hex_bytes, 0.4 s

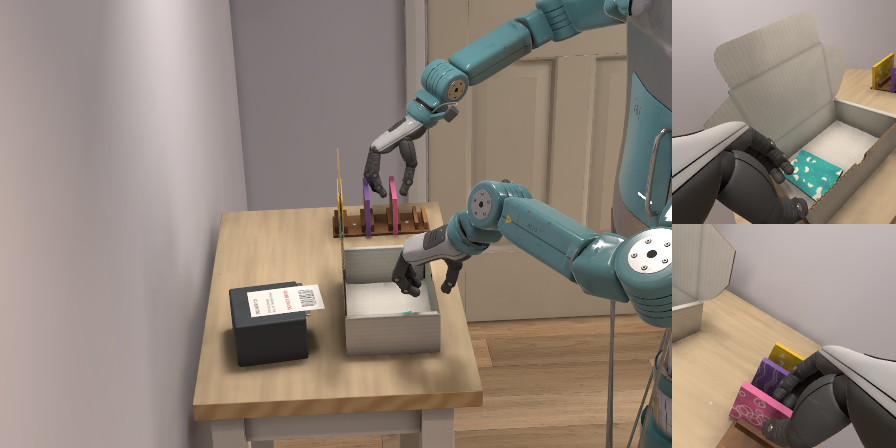R 67 902 1902, 1 96 -26, -100 0 -2, 23, tips 15 28 124, 21 66 126, 4 66 126. L 106 860 1470, 6 94 33, 98 0 -19, 30, tips 15 -25 125, 21 -69 125, 4 -69 125. Base. Camera 1798, -2 45 89, 100 4 0

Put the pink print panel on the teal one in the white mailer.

7CC7FB8C4800800800ECB80183C8018007C18028007C0804800800800800800800B25800800800800800800800800800800800800
